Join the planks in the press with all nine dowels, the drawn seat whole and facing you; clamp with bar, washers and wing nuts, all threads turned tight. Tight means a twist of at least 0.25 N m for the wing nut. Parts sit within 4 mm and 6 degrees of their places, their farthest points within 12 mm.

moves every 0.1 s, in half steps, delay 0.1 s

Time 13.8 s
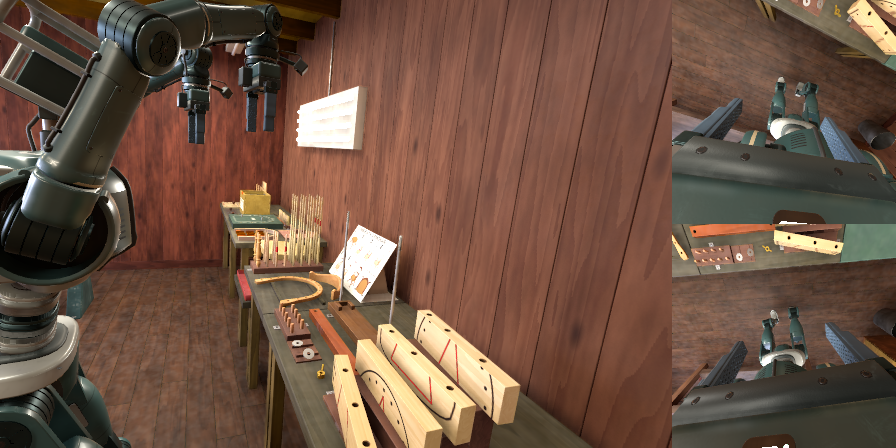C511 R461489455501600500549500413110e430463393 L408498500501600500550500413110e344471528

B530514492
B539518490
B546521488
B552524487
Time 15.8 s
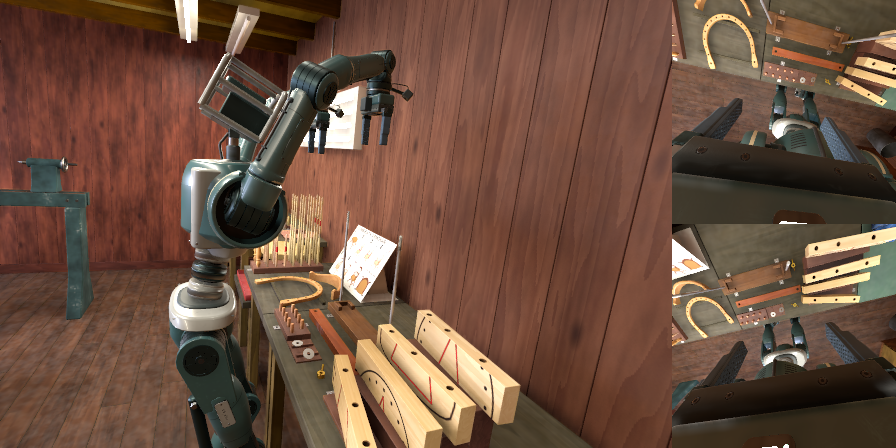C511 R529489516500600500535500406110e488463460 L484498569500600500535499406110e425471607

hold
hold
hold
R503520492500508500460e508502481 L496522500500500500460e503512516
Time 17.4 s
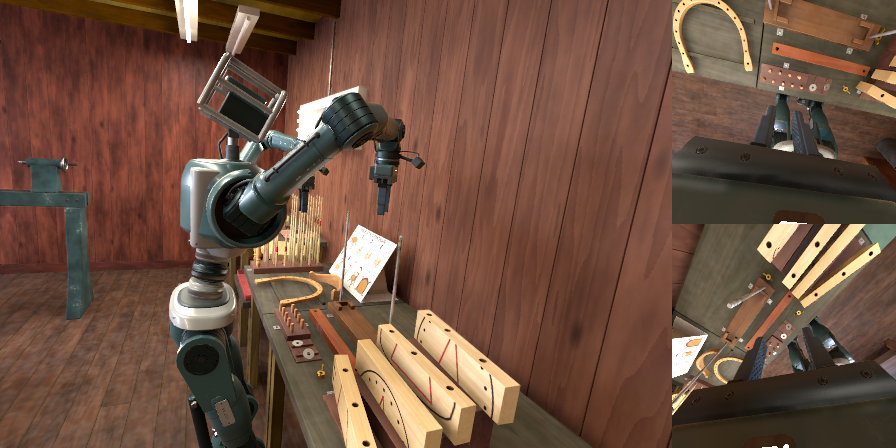C511 R539537497501600500467500406051e509484428 L477553572504600501535499407022e425491627

R521592462500540502500e523556462 L517604511502500498500e541532513
R521592462500540502500e521560464 L523606512502500498500e550548516
R521590464502538500500e521564464 L519604510e548566522
R521590464500538500500e517560468 L511606511500500498500e542586524
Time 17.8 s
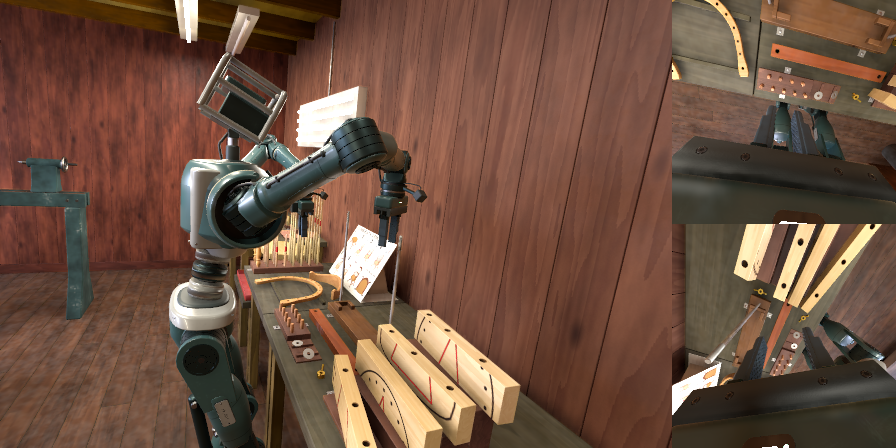C511 R544557489500600500442500419051e514495420 L479576574505600502536500407022e433499630

R521592464500538500500e514562471 L503606510e532588523
R521592464500538500500e510560473 L493606507e520588520
R521592464500540500500e508562473 L482606504502500496500e511590515
R521594464500540500500 L472604500e501594514
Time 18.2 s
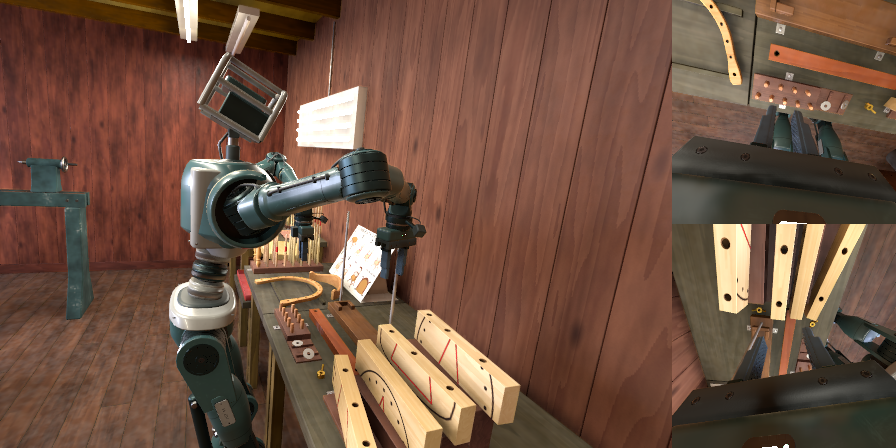C511 R548577481500600500422500438051e517508414 L480598576505600502536500407022e440517634

R521588466500536500500e502552480 L462600499e489590511
R516570471500528500500e501546484 L454596500500500498500e481578508
R510550479502520500500 L448592498e474576504
R507526489 L454592498500500496500e476576498
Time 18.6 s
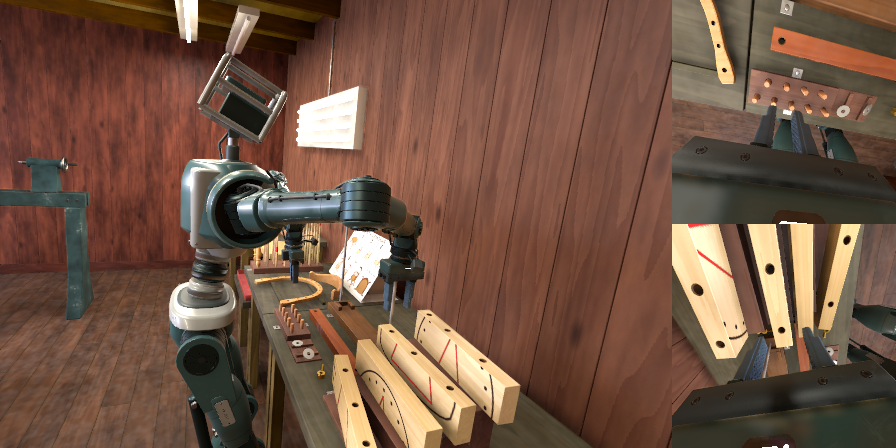C511 R552595473500600500408499460051e518520410 L473621576507600502536500407022e439536637

R502508498500502498500 L466592501e475574494
L480576502502500498500e487556493
L490554501
R500500500 L498526500
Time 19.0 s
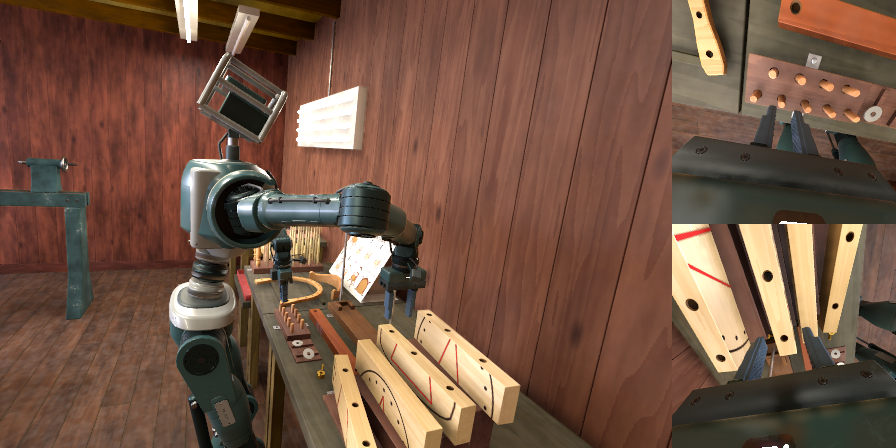C511 R553599472500600500407500464051e518521409 L465638576508600502536499407022e435550636

hold
L500500500
hold
R502500498
R507504485
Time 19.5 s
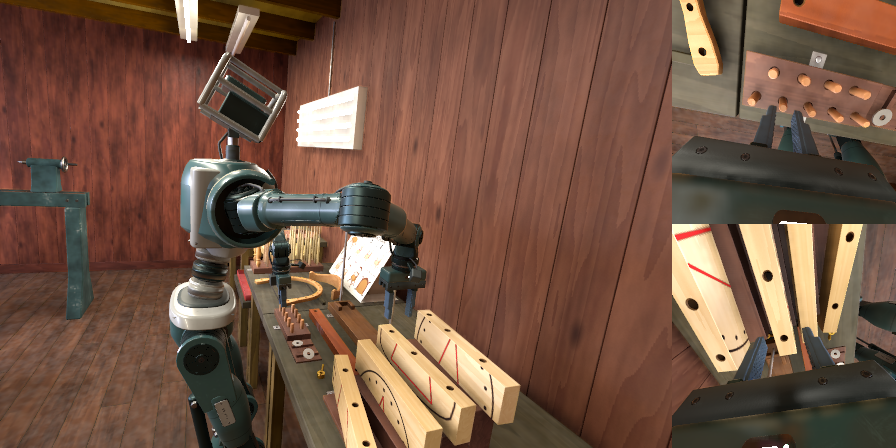C511 R553599472500600500407500464051e518521409 L465643576509600503536500407022e435552636

R515508467
R525514444498502500500
R534518425
R534524423
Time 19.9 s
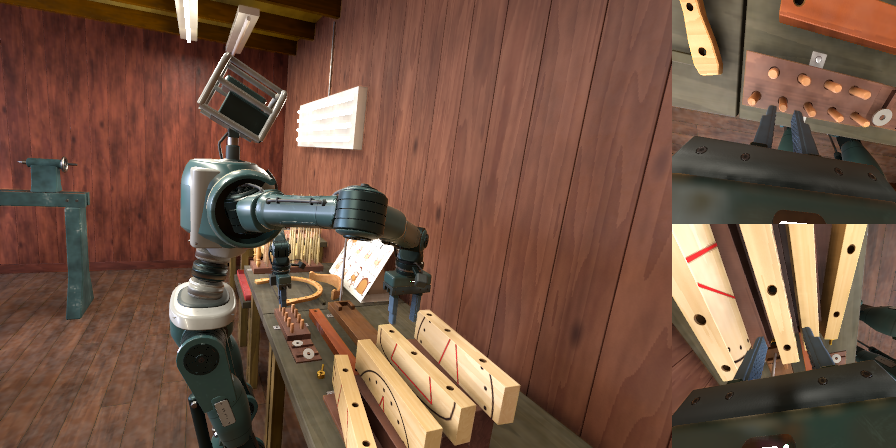C511 R556600465500600499406500465051e516523406 L465643576509600503536500407022e435552636

R532530429e480526474
R528542449498500500500e493528489
R520552472e506520505
R511556489
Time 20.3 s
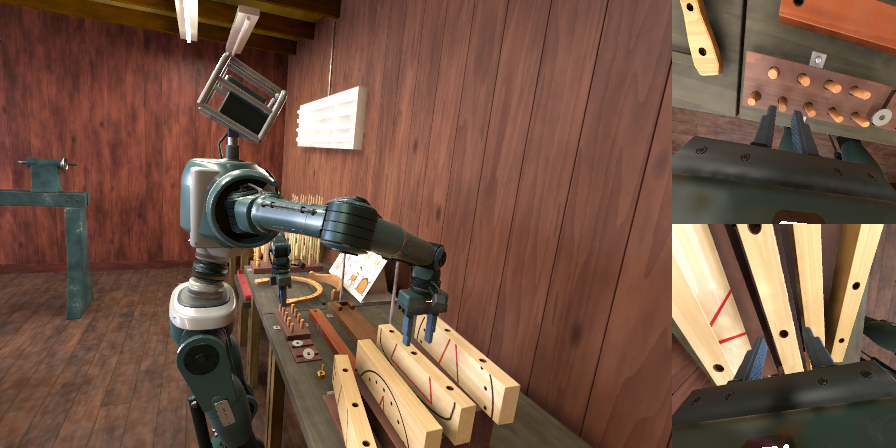C511 R562607451500600499406499465051e512528401 L465643576509600503536500407022e435552636

R504552498500500500500
R500544500
R500536500
R500520500
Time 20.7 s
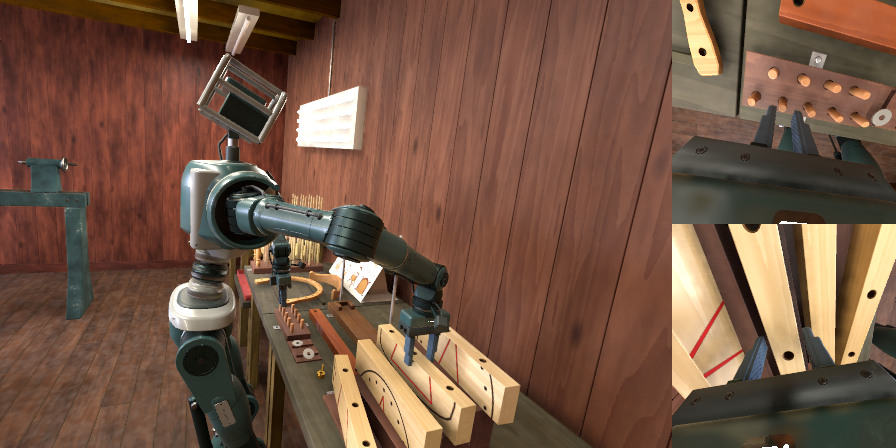C511 R563618449499600498406499465051e514531403 L465643576509600503536500407022e435552636

hold
hold
R500500500500500500460
R500500500500500500460
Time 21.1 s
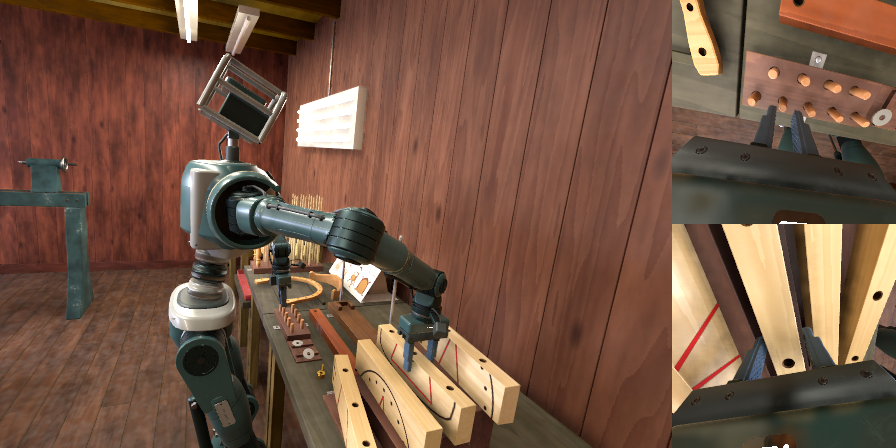C511 R563621449500600498406499465051e515532404 L465643576509600503536500407022e435552636

R500500500500500500460
R500500500500500500460
hold
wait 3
R499480506
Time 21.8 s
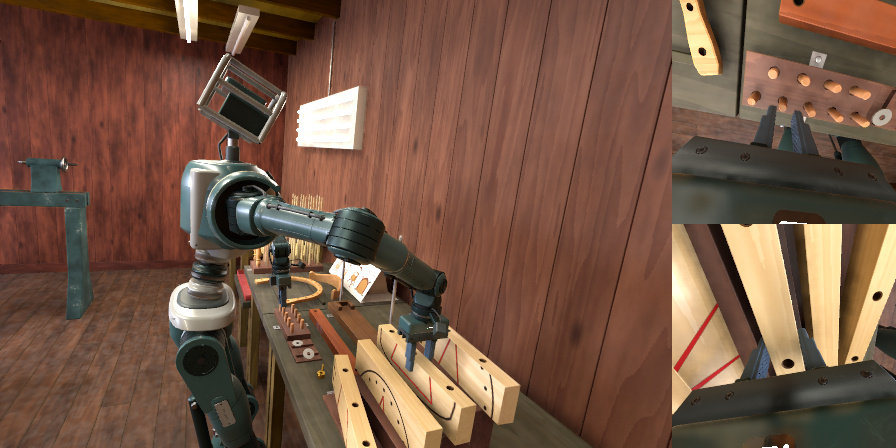C511 R563621449499600498406499465038e515532404 L465643576509600503536500407022e435552636

R493458515
R483438534
R468432553
R460452574
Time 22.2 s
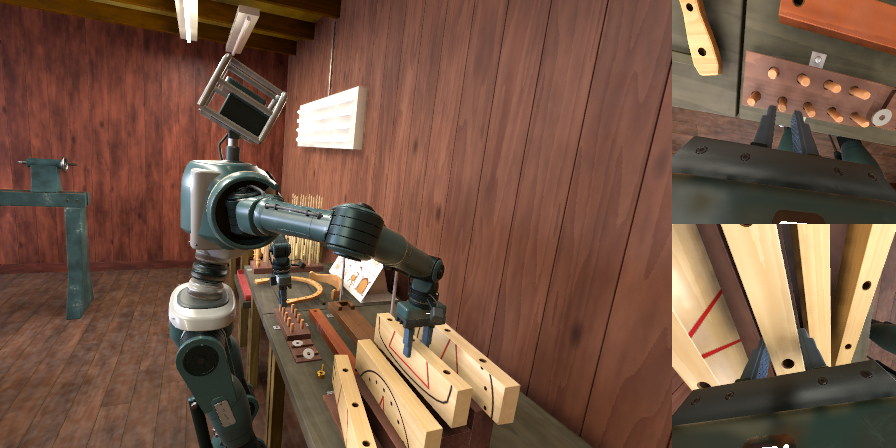C511 R561612454500600498406499465038e514530403 L465643576509600503536500407022e435553636

R454476590e527482534
R450496595e536484549
R452496596
R454498594
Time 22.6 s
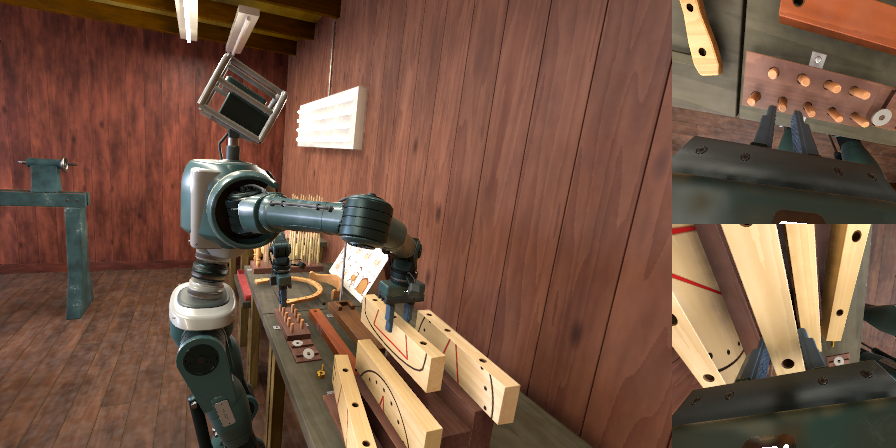C511 R552608473500600498406499465038e519526410 L465643576509600503536500407022e435552636

R456496598
R459498602500498502500
R461498602e535494583
R462500600e530494588
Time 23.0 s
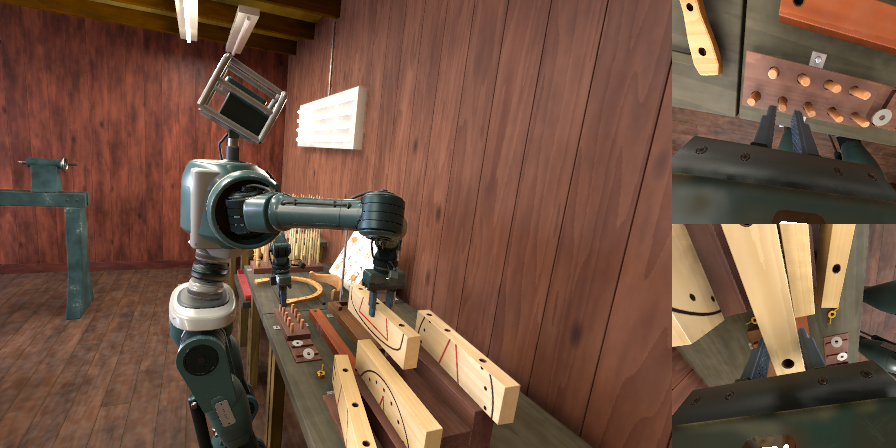C511 R544608491500600498406499465038e527525424 L465643576509600503536500407022e435552636

R462500600e524496590
R462498600
R465498601
R466510597
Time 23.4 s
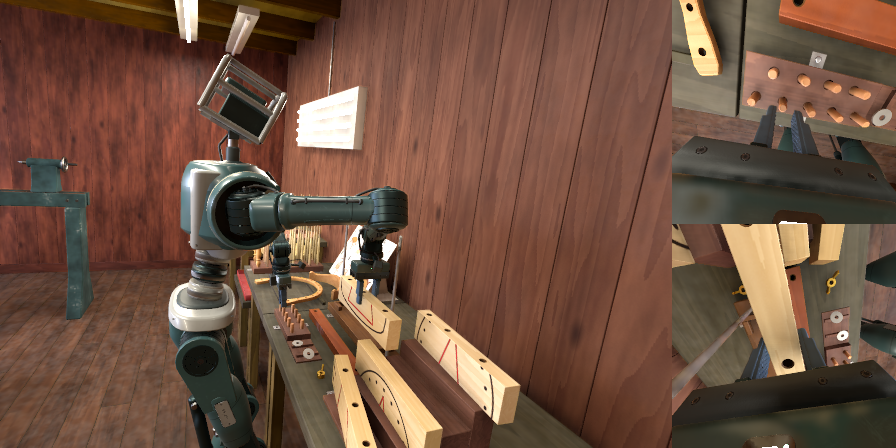C511 R536608515500600498407499465038e533525444 L465643576509600503536500407022e435553636

R468524593502500502500
R475544584
R480558572
R486556551500500500500
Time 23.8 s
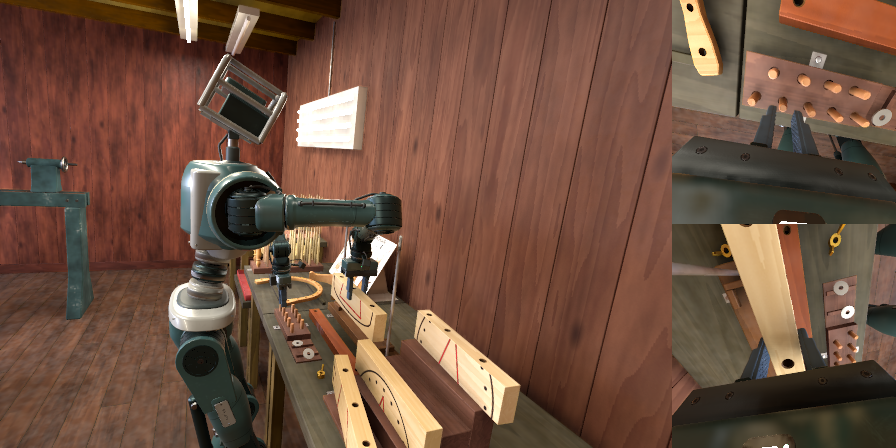C511 R530615535499600498406499465038e534530464 L465643576509600503536500407022e435553636

R493540533
R499518512
hold
hold
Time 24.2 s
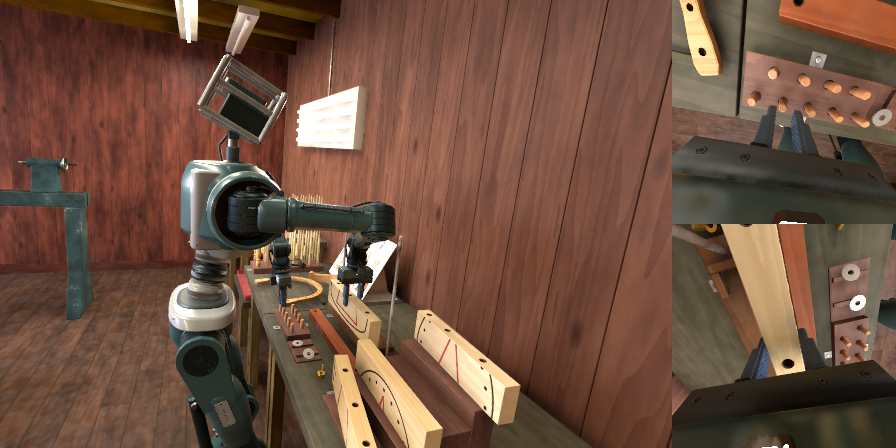C511 R528623541500600498406499465038e532537473 L465643576509600503536500407022e435553636

hold
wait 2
R498504518502500496500
R495510539505500494500
R493518565507498489500
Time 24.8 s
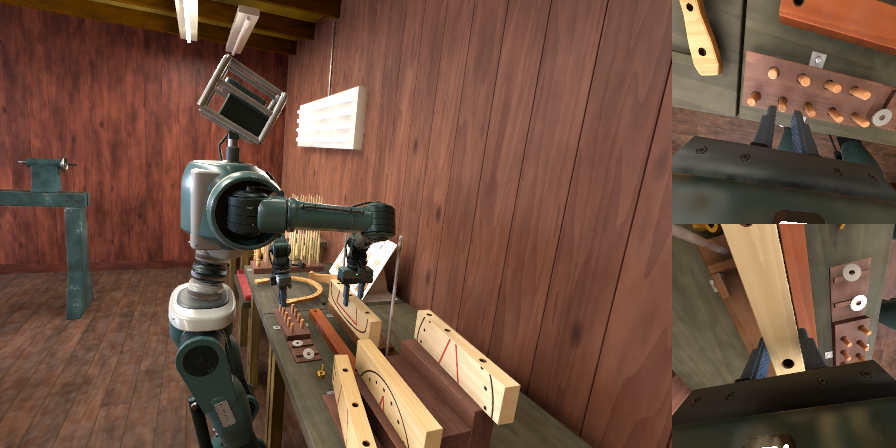C511 R528623542501600499406500465038e532537474 L465643576509600503536500407022e435553636

R501522580509498485500
R525518578509500485500
R552510564509500487500
R554508542507500489500
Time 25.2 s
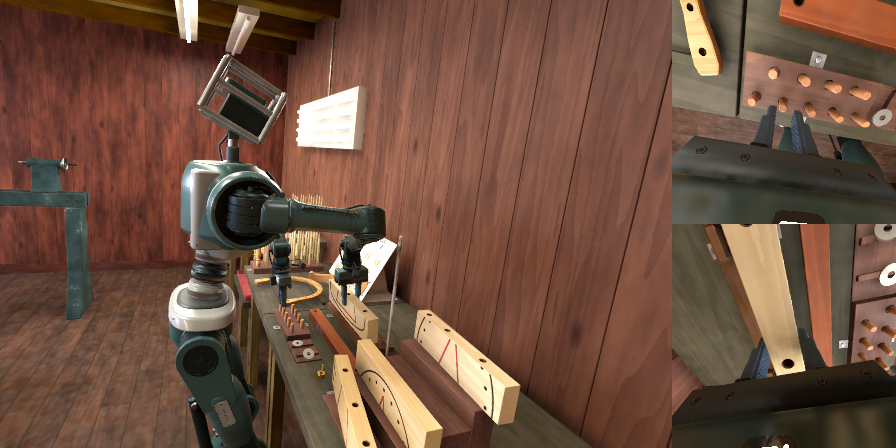C511 R529628557510599504407511464038e527542486 L465643576509600503536500407022e435553636

R538510523 L500500500
R519514508
R506516501500500498500
R502510496e498498500
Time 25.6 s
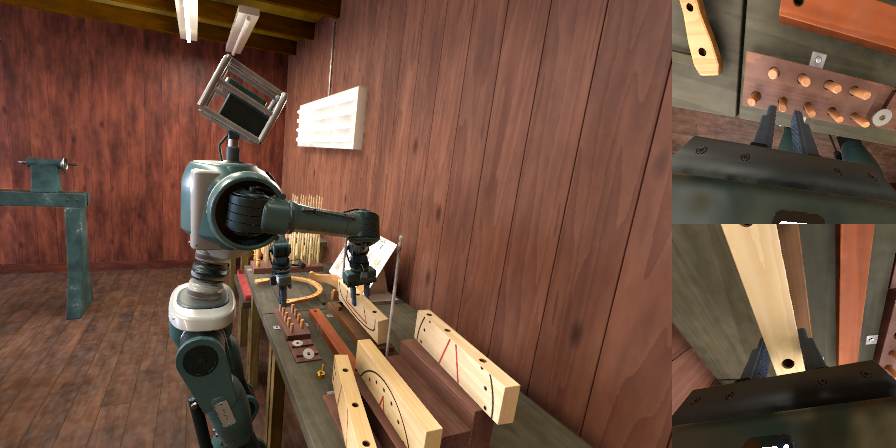C511 R538630563514599507408516464038e525545490 L465643576509600503536500407022e435553636

R501502494e500492502
R502500496498500498500e498498504
R500506498496500498500e495504510
R498506498494500501500
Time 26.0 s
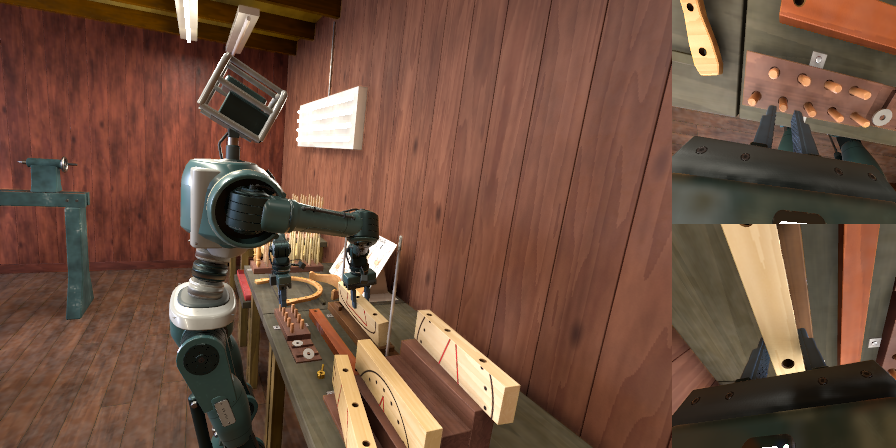C511 R538632562515599507408517464038e524546491 L465643576509600503536500407022e435552636

R498502496494500504500
R504502500493500513500
R510504503488500523500
R510510503490500521500
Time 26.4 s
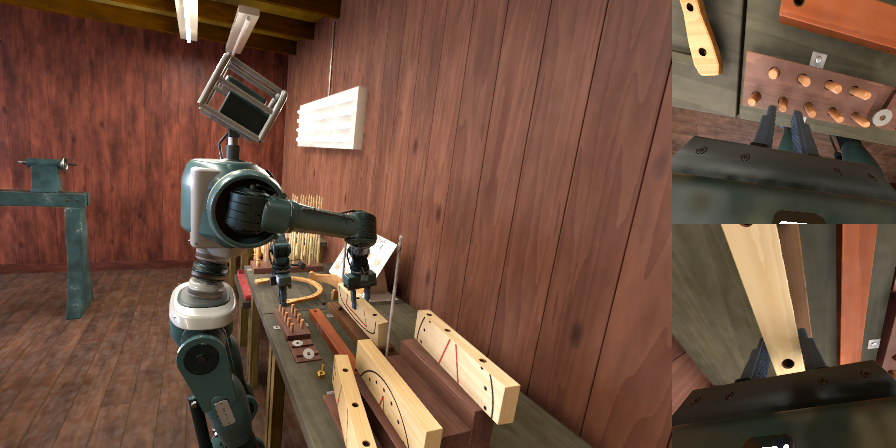C511 R538634563511599504407512464038e523547493 L465643576509600503536500407022e435552636

R508516501493500513500
R504518500
R502518500
R502512500
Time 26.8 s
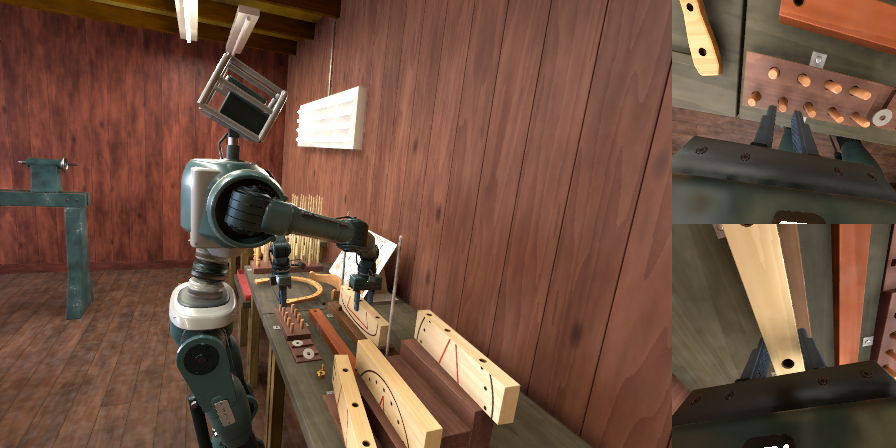C511 R540637563500600498407499464038e518553498 L465643576509600503536500407022e435552636

hold
hold
R502502500 L504506506500498500500
R502500500500500502512 L509514507
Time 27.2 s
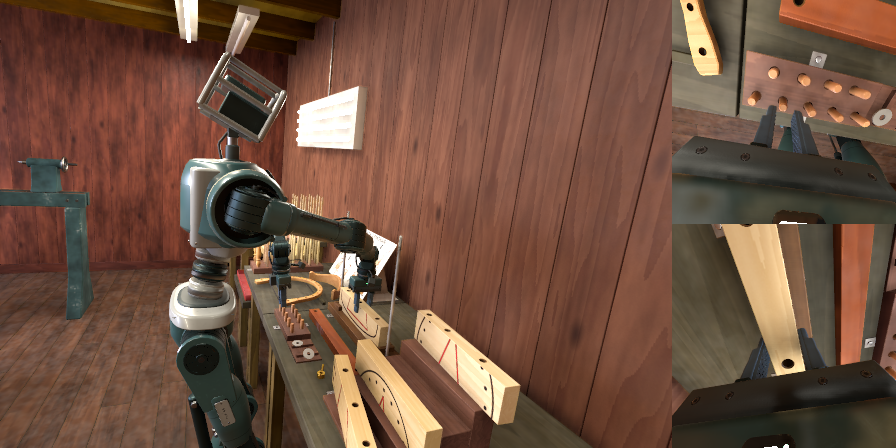C511 R540638563500600498407500464038e518554499 L465643576509600503536500407022e435552636

L506522505
L502528502
R498500500 L498530500
L498528500
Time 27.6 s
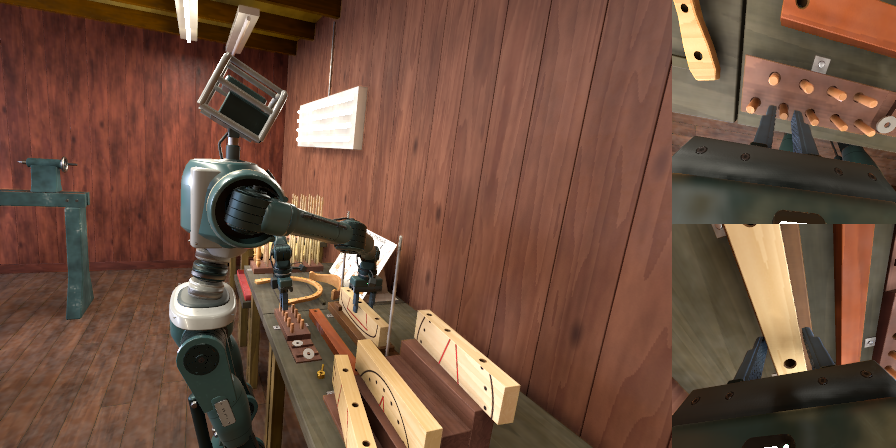C511 R540638563499600498407499464050e517554499 L466647577509600503536500407022e436554635

L500516500
L500506500
hold
L500500500500500500478
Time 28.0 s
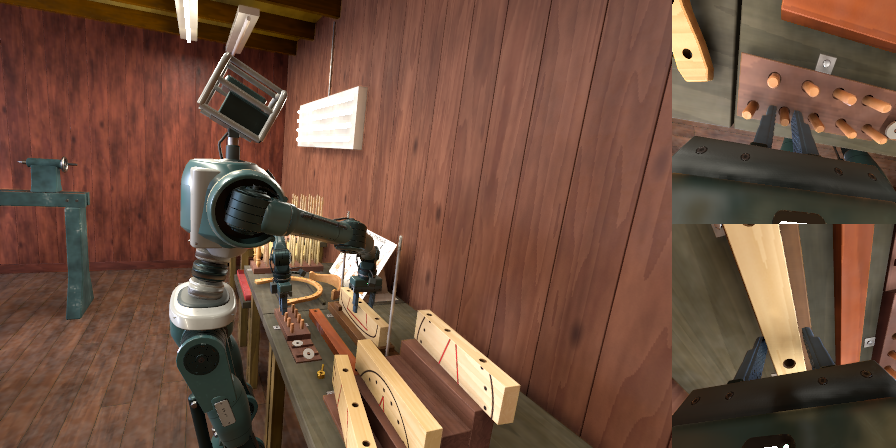C511 R540638563499600498407499464050e518554499 L466651577509600503536500407022e436556634

hold
hold
hold
R500496500
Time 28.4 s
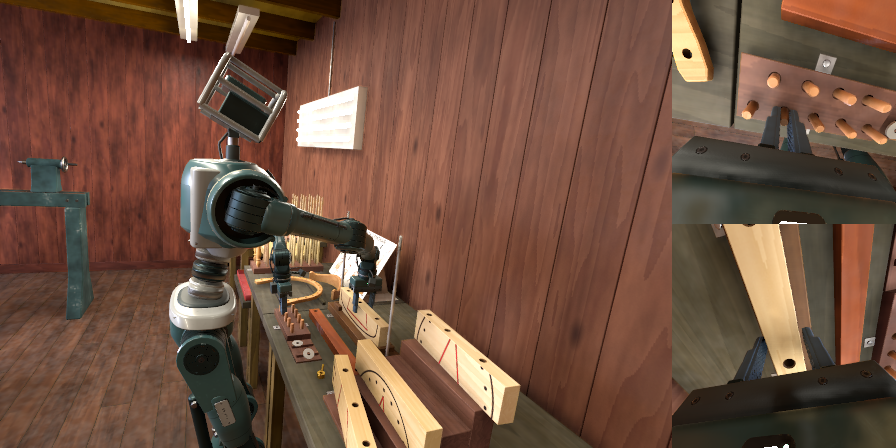C511 R540638563499600498407499464050e518554499 L466651577509600503536500407011e437556634

R500480500
R500462500
R498454496500496500500
R495456488500492500500
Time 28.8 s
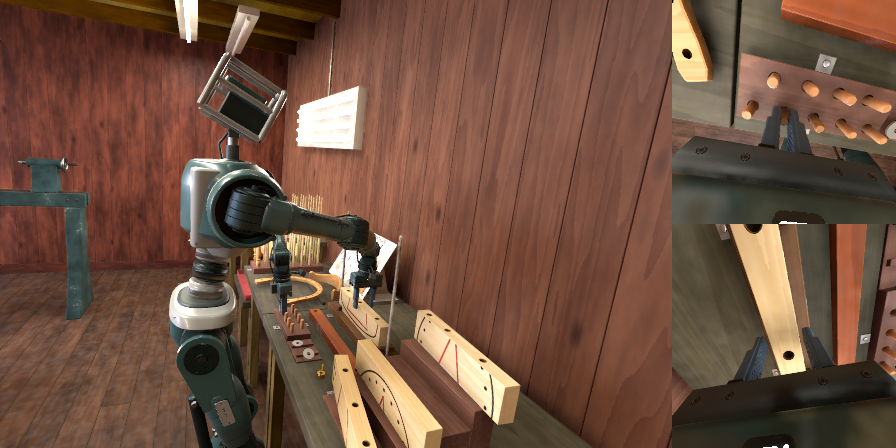C511 R540633563500600498407499464050e519551498 L466651577509600503536500407011e437556634

R485468469502482500500
R476484450502472500500
R469496438500464500500
R467498439500462500500
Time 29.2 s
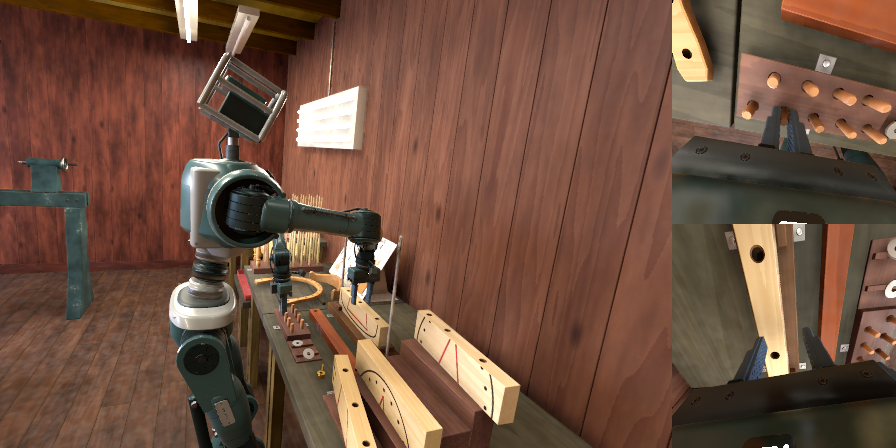C511 R536627556500600499413500450050e526545489 L466651577509600503536500407011e436556634

R463500439500462500500
R461502443500464502500
R456504452500464502500
R450506456500462500500
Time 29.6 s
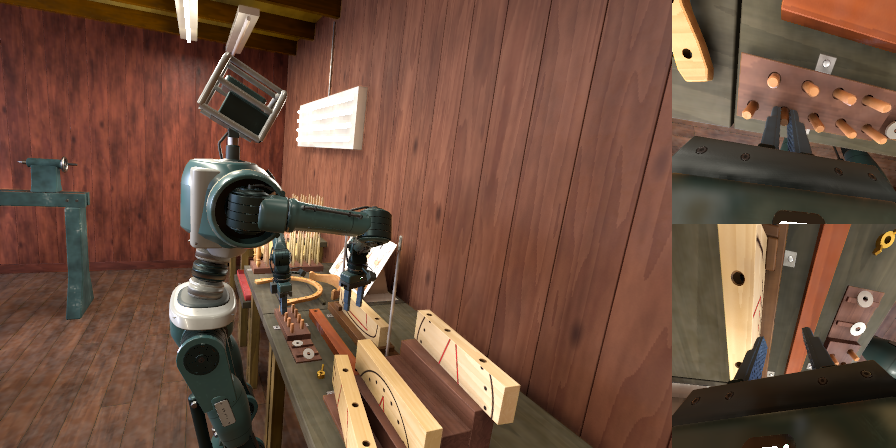C511 R528628544500600499430499428050e531541477 L466651577509600503536500407011e436556634

R444508461500462500500
R441510465500464502500
R437510469500464502500
R435512471498462500500
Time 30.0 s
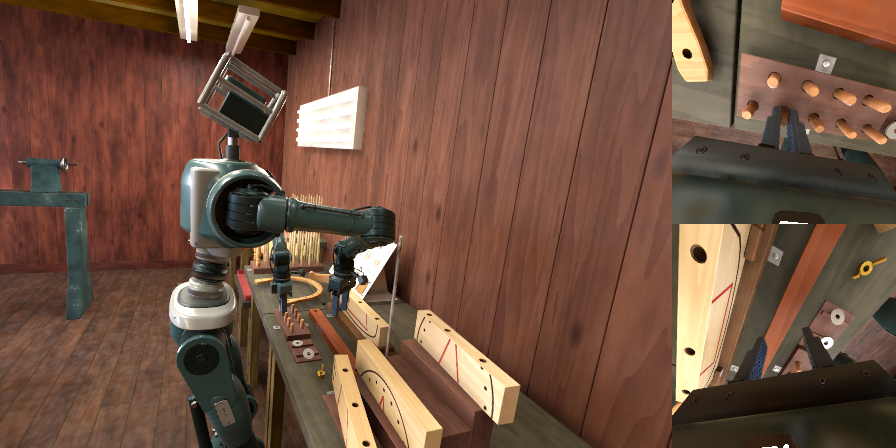C511 R518629537500600499450499414050e532540471 L466651577509600503536500407011e436556634

R434512474500462500500e499496508
R434512476500464500472
R438512483500464500500
R441516491500464498500
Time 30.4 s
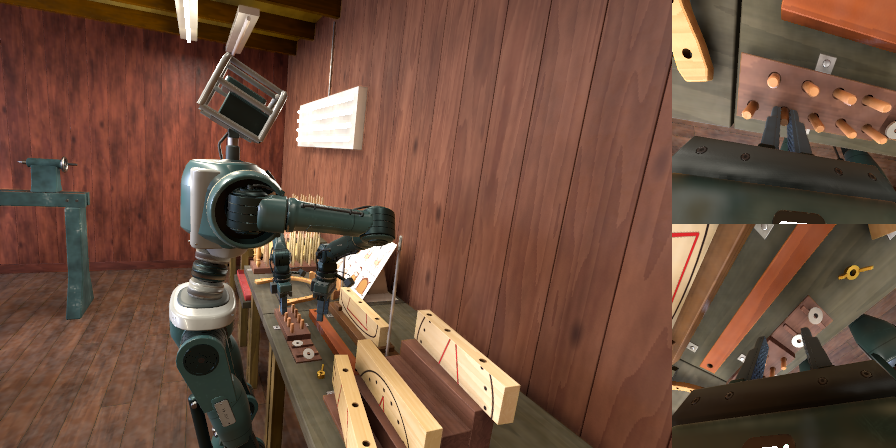C511 R504632531500600499475499403047e532540472 L466651577509600503536500407011e436556634

R448522502500464498500
R453524512500464496500
R456526520499462494500
R456526522501464494500
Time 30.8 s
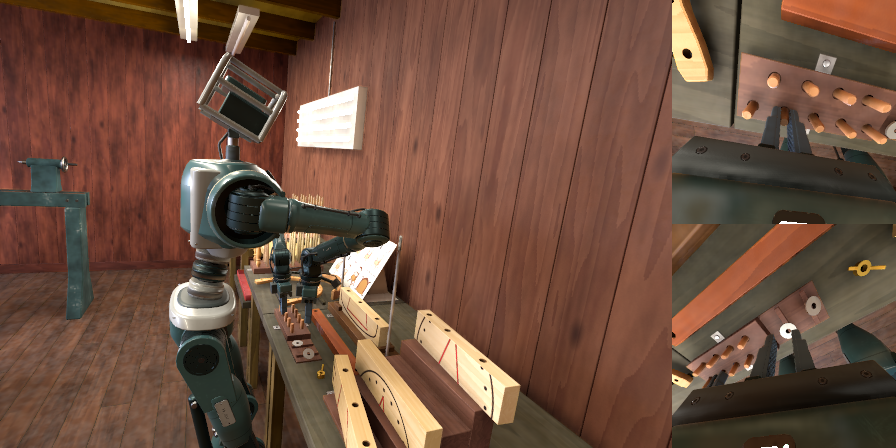C511 R492637532503600499506499400022e530542480 L466651577509600503536500407011e436556634

R458526524501466494500
R460524522501466494500
R467520517502472496500
R479514512502482498500
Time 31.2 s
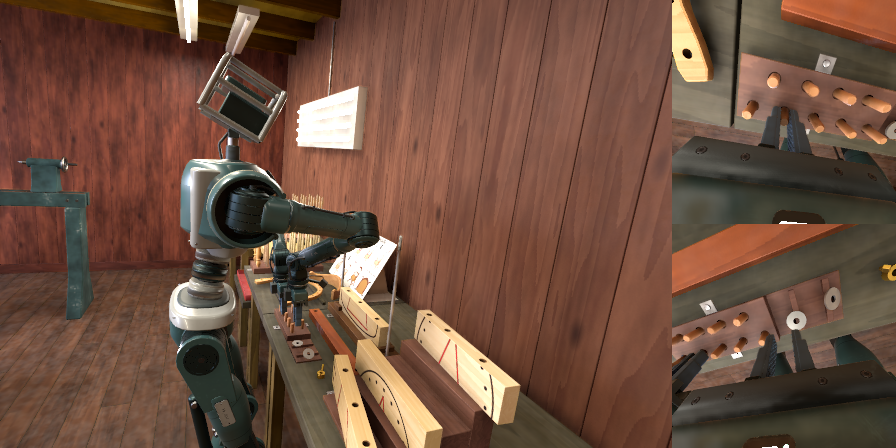C511 R484641536507600500528498404022e525546490 L466651577509600503536500407011e436556634

R490506505502492500500
hold
R500500500500500500500
hold
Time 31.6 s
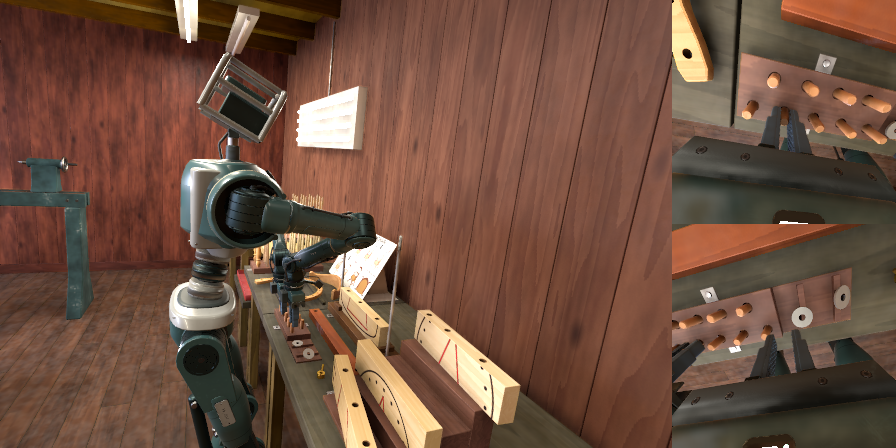C511 R481643538508600502536499407022e523548493 L466651577509600503536500407011e436556634

L500496500
L500478500
L504454502500498500500
L519432506500494500500
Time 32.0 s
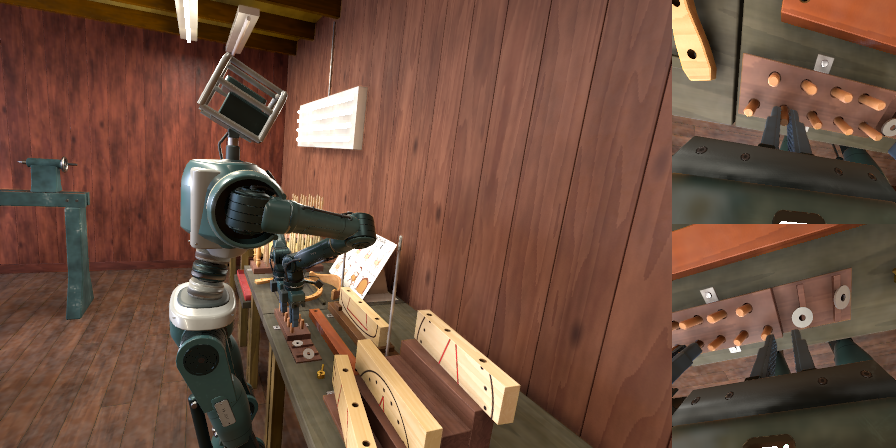C511 R481643538508600502536499407022e523548493 L466648577509600503537500407011e436555635

R500500502 L537422513502490500500
R497504514 L564434523502482502500
R492510529 L589452531500474502500e532466497
R491512535e483524515 L599464534500472500500e542470494
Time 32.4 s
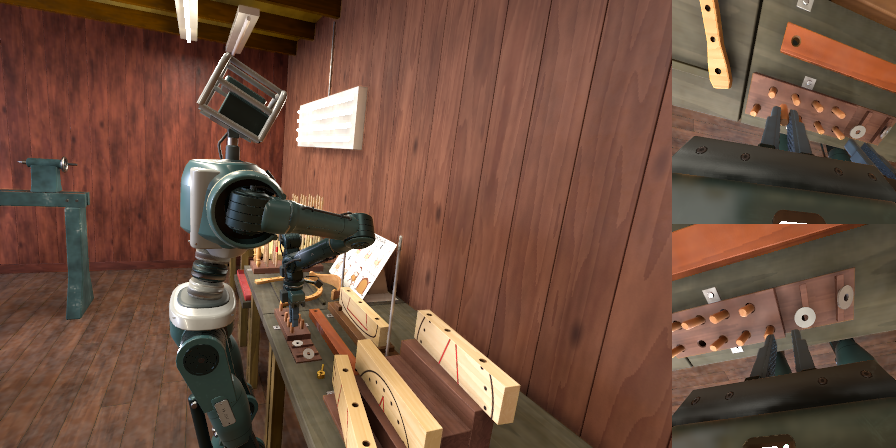C511 R481644540508600502536499407022e522548494 L476633581508600505546500411011e435547637

R493512531e487534507 L601466535500472498500
R496518518e490532501 L599466534500472500500
R499526508e492526499 L601466534500472500500
R500530502e492528497 L599466534502472500500
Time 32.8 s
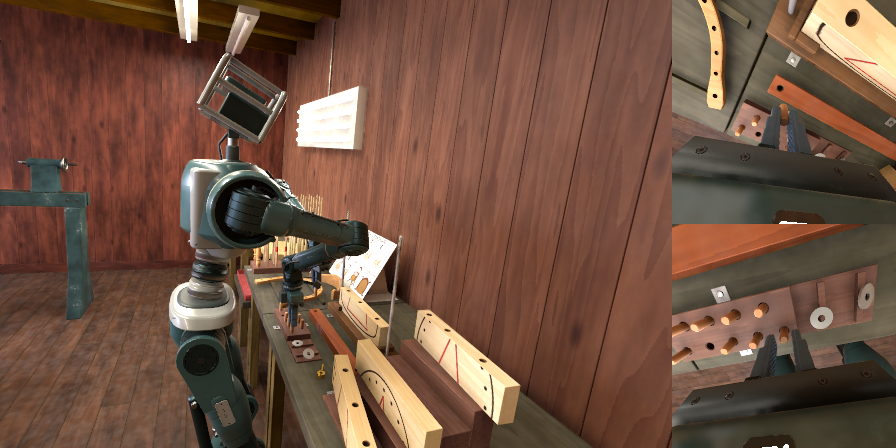C511 R479647545508600502536499407022e519554496 L497625588507600505563500423011e444542635

R500528500500500500478e493530493 L599466534502472498500
R502516498 L597466534502472498500
L595468532500474500500
L574474526500480500500
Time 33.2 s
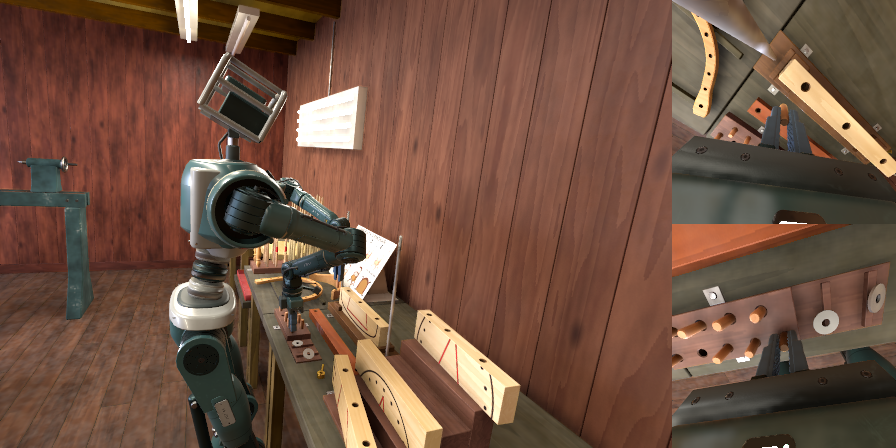C511 R480652545508600502536499407012e518559495 L518618595506600507578500438011e454539630

L552482516500486498500
L525490510502492498500
hold
hold
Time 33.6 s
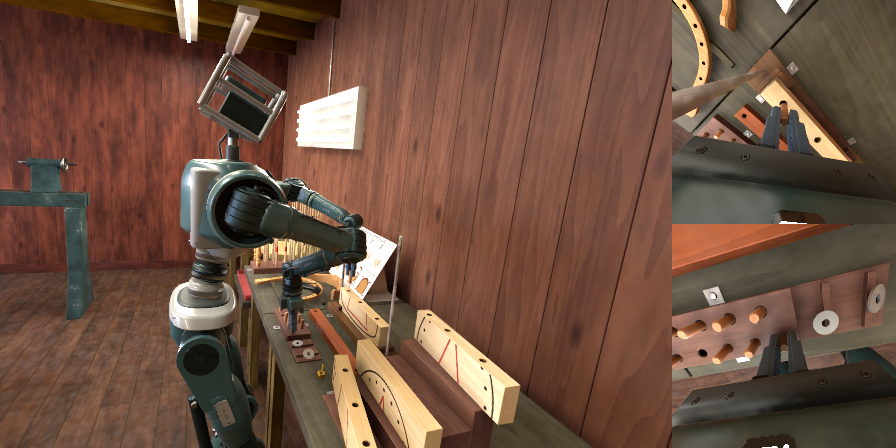C511 R480652545508600502536499407011e518559495 L527614598506600508583500445011e460539626

hold
hold
R500480500 L497516494
R502456500 L497530490
R516434499500502500500 L497534492
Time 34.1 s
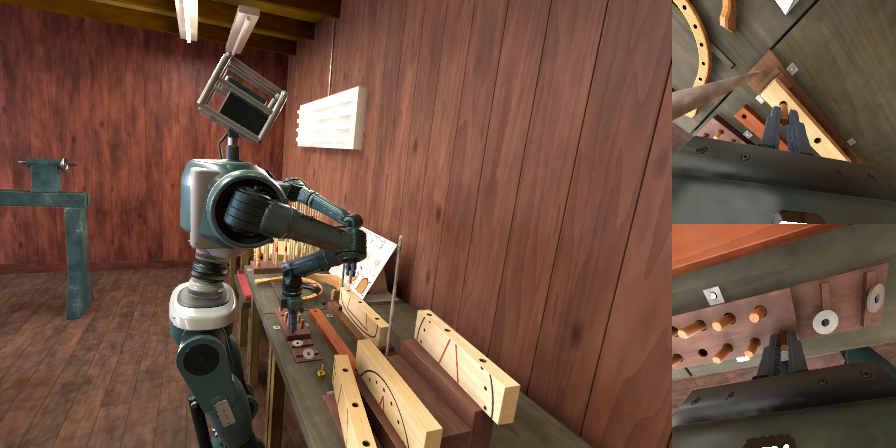C511 R479650545508600502536499407011e518558495 L527616597506600508583500445011e460539626

R534424497500506500500 L500530496
R564434495500510500500 L500526498
R588454491500514498500 L500520500
R599466489500518498500 L500516500
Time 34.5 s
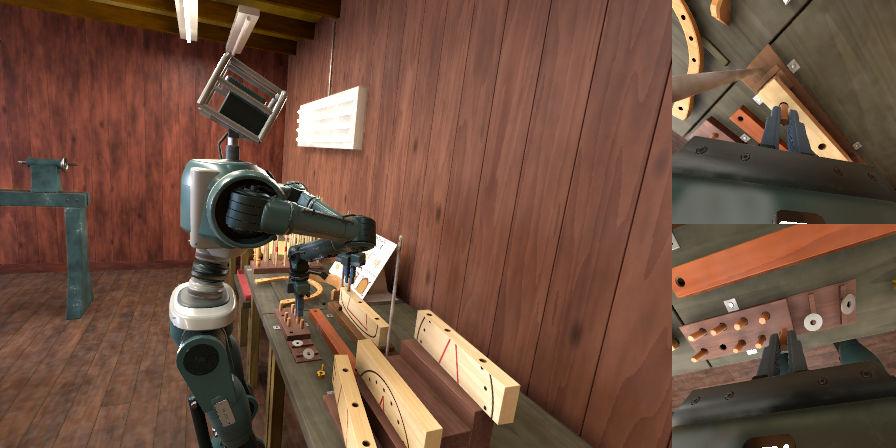C511 R487636544508600502532499405011e524548490 L527622596506600508583500445011e461542625

R603466489500518500500 L500516500
R601470489500518500500
R604470491500518500500 L498516500498500502500
R602470491500516500500
